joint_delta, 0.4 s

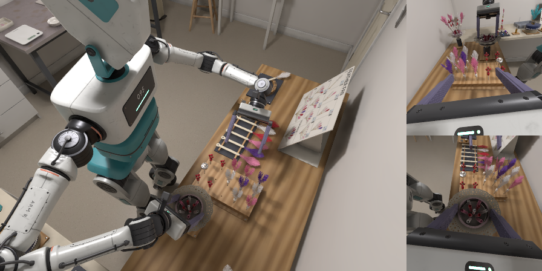R joints 79 89 -92 128 108 -47 -43, 373 -225 155, 22 60 -77, 93 -36 0, 99. L joints 49 37 -46 78 115 -76 -74, 505 76 164, -9 -88 -47, -99 10 0, 128. Torso joints 373. Base. Camera 516 -488 1006, -18 55 -82, 96 29 -1

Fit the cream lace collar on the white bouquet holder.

R488498492496493515491498 B500500500
